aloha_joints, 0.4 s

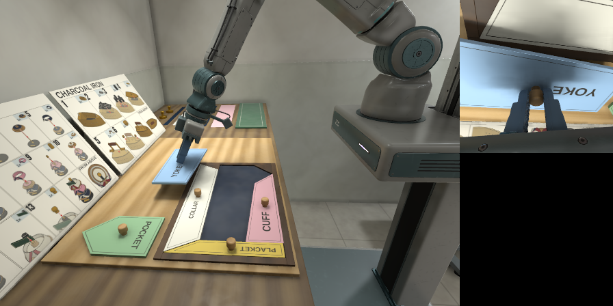R joints 3 47 12 106 -44 4 33, 647 81 75, 41 13 -90, -25 97 2, 17. Torso joints 585. Base. Camera 444 680 369, 9 -90 -42, -100 -9 -3
[0.048, 0.821, 0.201, 1.849, -0.773, 0.061, 0.568, 0.15, 0.585, 0.000, 0.000, 0.000]

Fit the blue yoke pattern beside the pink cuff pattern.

[-0.454, 0.725, -0.157, 2.091, -0.570, -0.138, 0.700, 0.00, 0.585, 0.000, 0.000, 0.000]
